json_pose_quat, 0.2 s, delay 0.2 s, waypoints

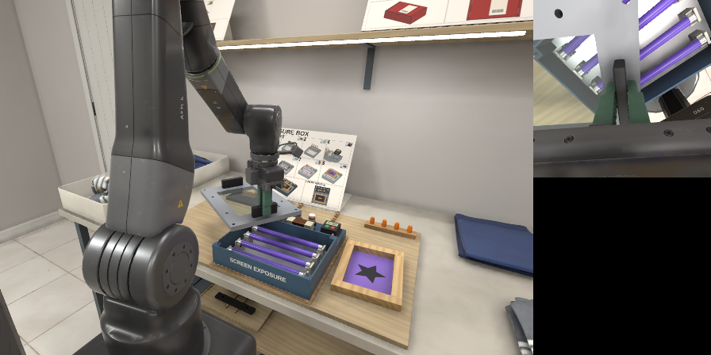R 410 -1 961, -1 0 -100, -54 -84 1, 12. Base. Camera -158 -326 1286, 82 46 -34, 49 -87 0
{"arm": {"position": [0.410, -0.001, 0.961], "rotation": [0.004, 0.959, -0.283, -0.004], "gripper": 0.012}, "base": [0.000, 0.000, 0.000]}

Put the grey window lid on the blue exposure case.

{"arm": {"position": [0.414, -0.044, 0.962], "rotation": [-0.002, 0.978, -0.208, -0.001], "gripper": 0.000}, "base": [0.000, 0.000, -0.001]}
